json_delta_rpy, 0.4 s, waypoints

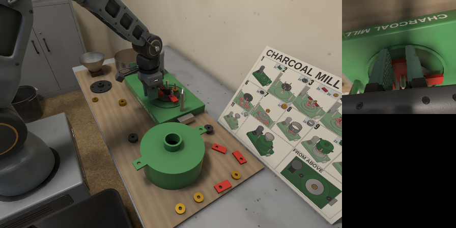R 473 123 87, 0 0 -100, -1 100 0, 21. Base. Camera 243 -420 521, 37 64 -67, 87 -50 1

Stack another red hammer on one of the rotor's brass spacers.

{"arm": {"position": {"x": 0.0, "y": -0.3, "z": -0.1}, "grip": 0.37}, "base": {"forward": 0.1, "left": 0.0, "turn_left": 0.0}}
